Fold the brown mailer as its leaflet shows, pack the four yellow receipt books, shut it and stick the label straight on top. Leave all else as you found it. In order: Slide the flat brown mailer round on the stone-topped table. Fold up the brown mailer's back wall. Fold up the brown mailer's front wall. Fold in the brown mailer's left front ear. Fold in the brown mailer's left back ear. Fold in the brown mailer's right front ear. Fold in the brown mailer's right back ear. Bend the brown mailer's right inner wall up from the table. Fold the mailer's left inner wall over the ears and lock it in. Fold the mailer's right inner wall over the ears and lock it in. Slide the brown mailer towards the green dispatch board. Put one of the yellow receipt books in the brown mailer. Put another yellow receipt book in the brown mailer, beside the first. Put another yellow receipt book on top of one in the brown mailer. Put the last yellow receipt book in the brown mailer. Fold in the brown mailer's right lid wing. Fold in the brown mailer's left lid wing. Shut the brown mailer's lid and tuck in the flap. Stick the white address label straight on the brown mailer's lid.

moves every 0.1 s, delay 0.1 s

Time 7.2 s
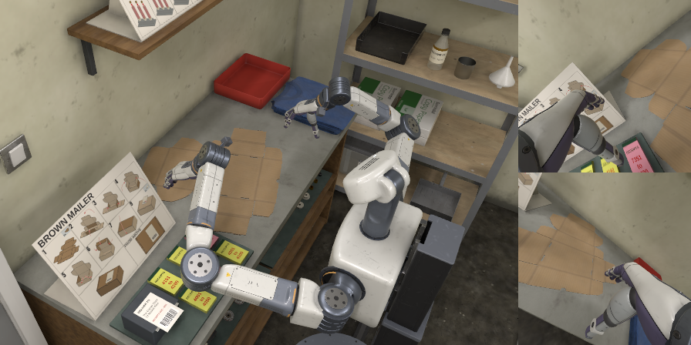C544 R546780600500600500412500547096t515488623i521606624m504606625r487607622l472604602e635777601 L454786529500600500588500453096t515512623i521394624m504394625r487393622l472396602e471765439

hold
R500498500 L500498500
R500494500e500494500 L500494500e500494500
R500488500e501488500 L500488500e500488500
R500483500e501481500 L500482500e500482500
R500478500e499479500 L500478500e500479500
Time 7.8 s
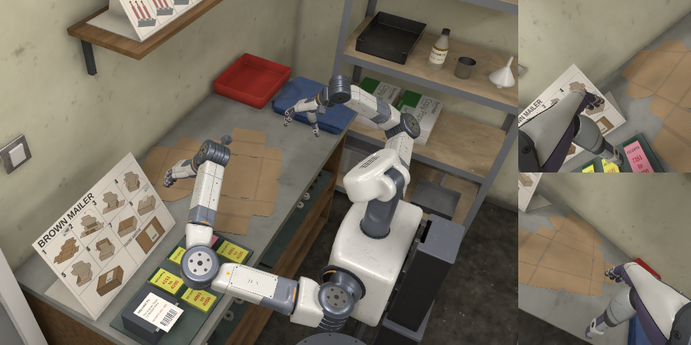C544 R546776600500600500412500547096t515488623i521606624m504606625r487607622l472604602e635773601 L454783530500600500588500453096t515512623i521394624m504394625r487393622l472396602e471761439

R500473500e496478501 L500473500e500475501
R500471500e496477501 L500472500e500474501
R500473500e498475501 L500472500e500474500
R500473500e499474500 L500473500e500474500
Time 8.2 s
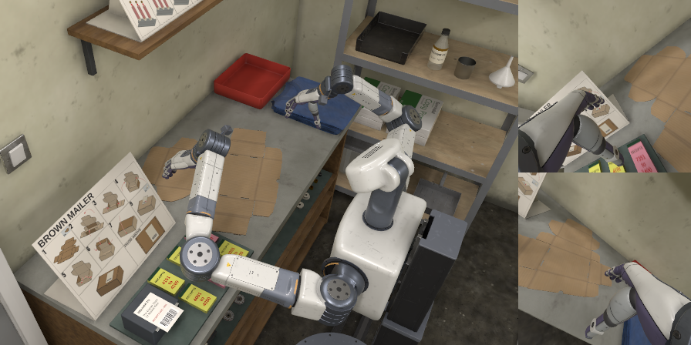C544 R546767600500600500412500547096t515488623i521606624m504606625r487607622l472604602e634767601 L454774530500600500588500453096t515512623i521394624m504394625r487393622l472396602e471754439

R500475500e500475500 L500475500e500474500
R500476500e501475500 L500476500e500475499
R500477500e501475500 L500477500e500476499
R500476500e500476500 L500476500e500476500
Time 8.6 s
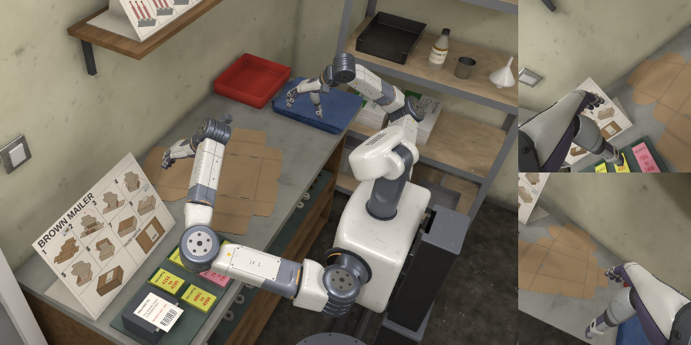C544 R546756600500600500412500547096t515488623i521606624m504606625r487607622l472604602e634754601 L454762530500600500588500453096t515512623i521394624m504394625r487393622l472396602e471741439

R500476500e500477500 L500476500e500477500
R500477500e500476500 L500476500e500477500
R500477500e501476500 L500477500e500477500
R500478500e501477500 L500479500e500478499
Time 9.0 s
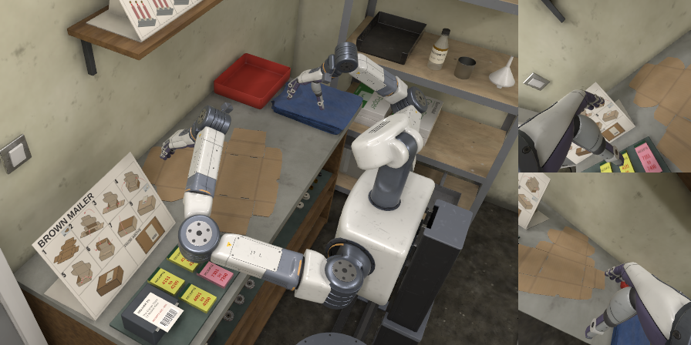C544 R546748600500600500412500547096t515488623i521606624m504606625r487607622l472604602e634747601 L454754530500600500588500453096t515512623i521394624m504394625r487393622l472396602e471734439

R500479500e501478500 L500479500e500478499
R500479500e500478500 L500479500e500479500
R500479500e500479500 L500478500e500479500
R500478500e500479500 L500479500e500479500
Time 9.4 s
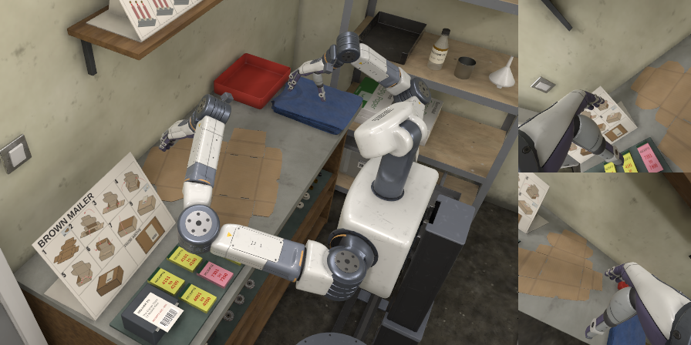C544 R546739600500600500412500547096t515488623i521606624m504606625r487607622l472604602e634739601 L454746530500600500588500453096t515512623i521394624m504394625r487393622l472396602e471725439

R500480500e501479500 L500480500e500479499
R500483500e504479499 L500484500e499481499
R500489500e505482498 L500489500e499486499
Re504490499 L500495500
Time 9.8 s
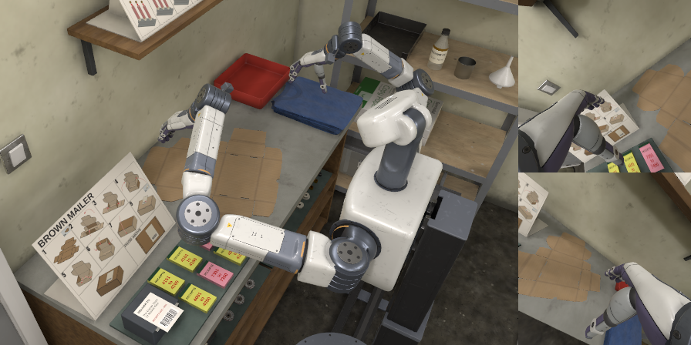C544 R546731600500600500412500547096t515488623i521606624m504606625r487607622l472604602e635728601 L454737530500600500588500453096t515512623i521394624m504394625r487393622l472396602e471716439

hold
hold
hold
hold
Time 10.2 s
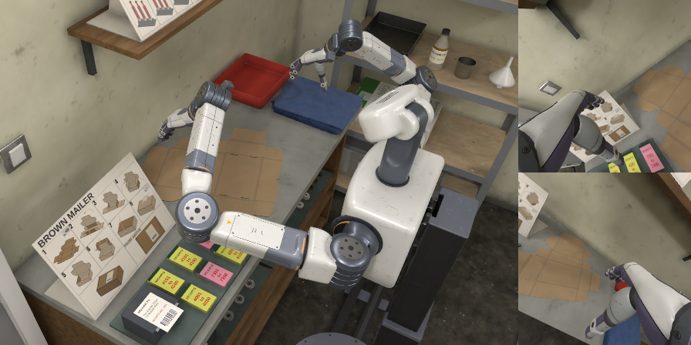C544 R546730600500600500412500547096t515488623i521606624m504606625r487607622l472604602e636728601 L454737529500600500588500453096t515512623i521394624m504394625r487393622l472396602e471716439

hold
B500497500
B500489500
B500478500
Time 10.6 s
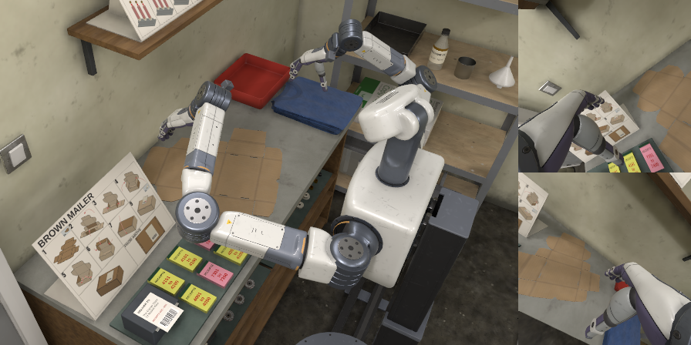C544 R546730600500600500412500547096t515488623i521606624m504606625r487607622l472604602e636728602 L454737530500600500588500453096t515512623i521394624m504394625r487393622l472396602e472716440

B500466500
B500456499
B500448499
B500442499
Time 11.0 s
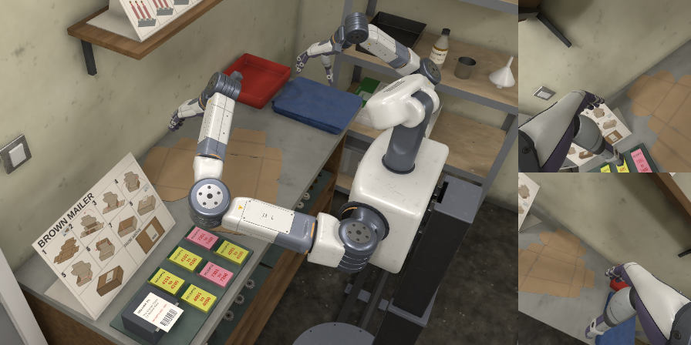C544 R555730617500600500412500547096t515488623i521606624m504606625r487607622l472604602e645728617 L463737547500600500588500453096t515512623i521394624m504394625r487393622l472396602e480716456

B500436500
B500433500
B500432500
B500434499
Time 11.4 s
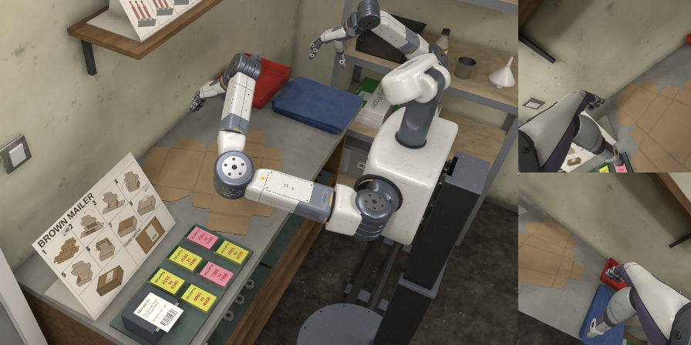C544 R569730642500600500412500547096t515488623i521606624m504606625r487607622l472604602e658728642 L477737572500600500588500453096t515512623i521394624m504394625r487393622l472396602e493716481

B501437499
B501441499
B500448500
B500455500
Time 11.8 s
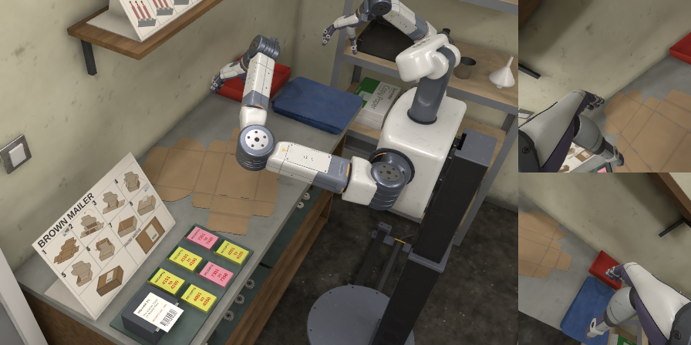C544 R580731663500600500412500548096t515488623i521606624m504606625r487607622l472604602e668728660 L487737593500600500588500452096t515512623i521394624m504394625r487393622l472396602e502716499

B500465500
B500476499
B500487500
hold
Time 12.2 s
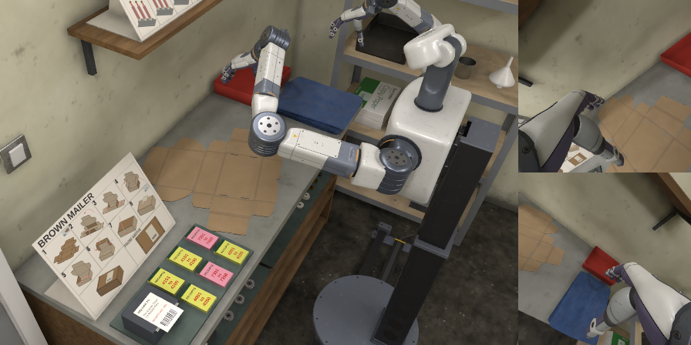C544 R587731675500600500412500548096t515488623i521606624m504606625r487607622l472604602e676728675 L495737605500600500588500452096t515512623i521394624m504394625r487393622l472396602e510716514

hold
hold
hold
hold
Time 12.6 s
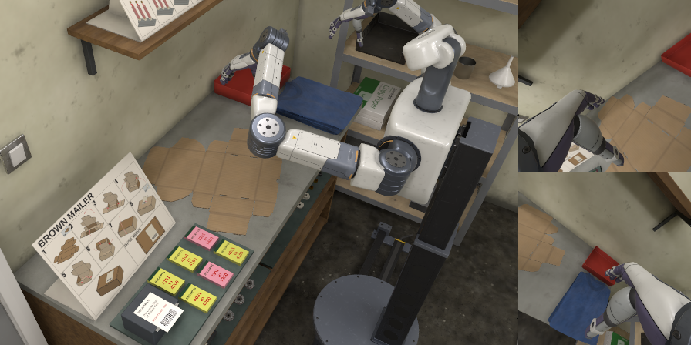C544 R586730673500600500412500548096t515488623i521606624m504606625r487607622l472604602e676728674 L494737604500600500588500453096t515512623i521394624m504394625r487393622l472396602e510716513

hold
hold
hold
hold
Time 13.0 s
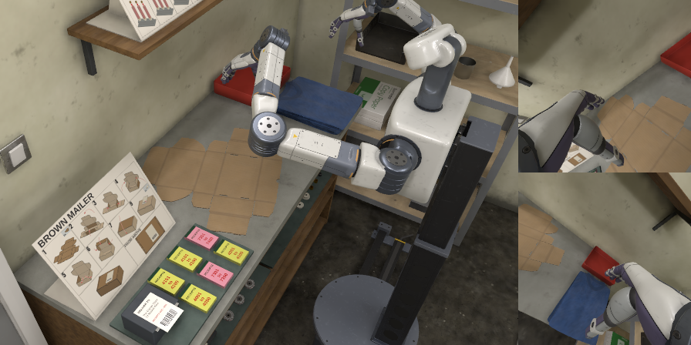C544 R586730674500600500412500548096t515488623i521606624m504606625r487607622l472604602e676728675 L494737604500600500588500452096t515512623i521394624m504394625r487393622l472396602e510716513

hold
hold
hold
L500502500500502499500
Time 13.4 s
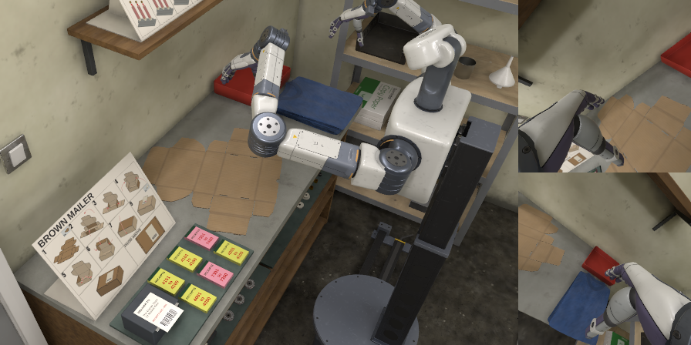C544 R586730674500600500412500548096t515488623i521606624m504606625r487607622l472604602e676728675 L494737604500600500588500452096t515512623i521394624m504394625r487393622l472396602e510716513

L501505500499505498500
L501509500499508497500e498513499
L502513501498511497500e498517500
L502517500498514496500e498523498
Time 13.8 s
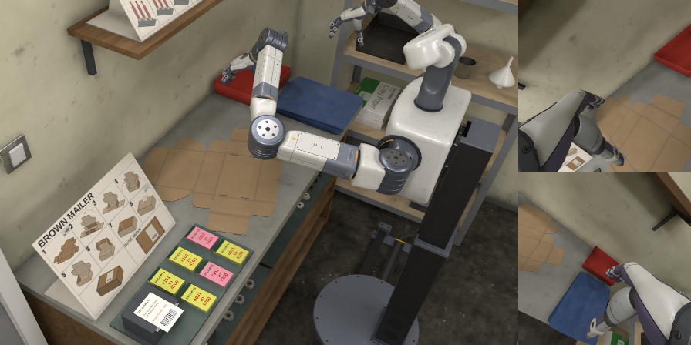C544 R586730674500600500412500548096t515488623i521606624m504606625r487607622l472604602e676728675 L494739604503600499584497446096t515512623i521394624m504394625r487393622l472396602e510718513

Re499501500 L502520500498518495500e497526496
L502522499499521495500e499531495
L501524498501523495500e499534493
L500528495502524496500e501541491
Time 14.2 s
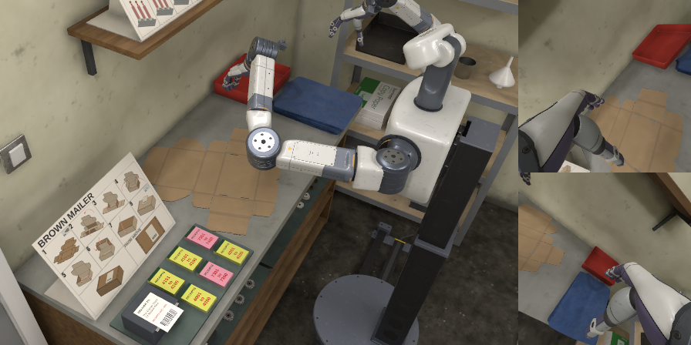C544 R586730674500600500412500548096t515488623i521606624m504606625r487607622l472604602e676728675 L496748604509599495565491424096t515512623i521394624m504394625r487393622l472396602e509731511

L497529494504525497500e503543490
L495530492505526499500e505543489
L493533490507526500500e507544487
L491534487509526502500e510546485
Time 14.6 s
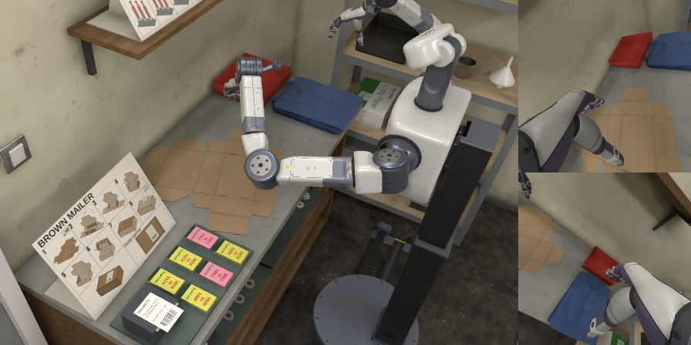C544 R586730674500600500412500548096t515488623i521606624m504606625r487607622l472604602e676728675 L494758602510599497539493408096t515512623i521394624m504394625r487393622l472396602e510743509

L488536484511524504500e513546483
L486537481512522506500e516546482
L484539479513520508500e518544481
L483540476513518509500e520541480
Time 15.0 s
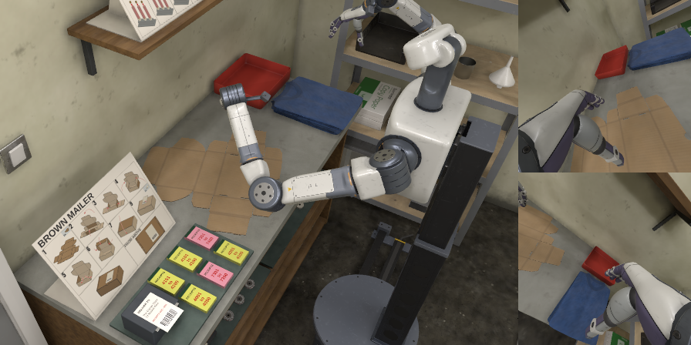C544 R586730674500600500412500548096t515488623i521606624m504606625r487607622l472604602e676728675 L488774595505599512504512401096t515512623i521394624m504394625r487393622l472396602e516766500

L482540473512515511500e522538479
L482539471511512513500e524536479
L482539469511510514500e525533479
L482537467509508515500e525529479
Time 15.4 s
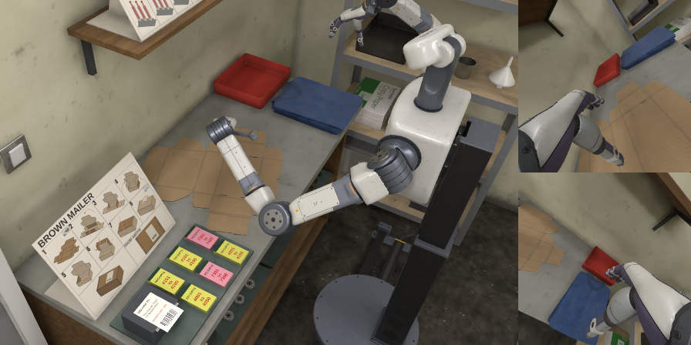C544 R586730674500600500412500548096t515488623i521606624m504606625r487607622l472604602e675728675 L481789585493596528484527405096t515512623i521394624m504394625r487393622l472396602e525780491

L483536466508506515500e525525479
L486533467506504514500e523521481
L488531468505503514500e522518482
L489526471503502513500e520515484
